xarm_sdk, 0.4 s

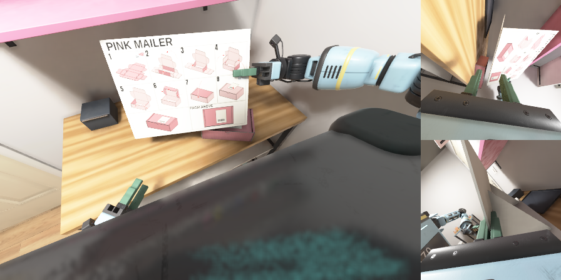R 526 -273 1065, 24 97 -1, 84 -21 -49, 3. L 345 121 900, 76 -64 -8, 7 -4 100, 40. Base. Camera 150 -27 1354, 50 -21 -84, -38 -92 0
right.set_servo_cartesian([526.2, -273.5, 1065.3, -90.6, -60.4, -13.3])
right.set_gripper_position(22)
left.set_servo_cartesian([344.7, 121.0, 900.3, 94.7, 0.7, 50.0])
left.set_gripper_position(309)
base.move(0.0, 0.0, 0.0)

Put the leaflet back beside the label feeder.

right.set_servo_cartesian([521.5, -189.3, 1065.8, -89.0, -60.3, -3.4])
right.set_gripper_position(0)
left.set_servo_cartesian([344.5, 121.1, 900.4, 94.7, 0.7, 50.0])
base.move(0.1, -0.1, 0.0)
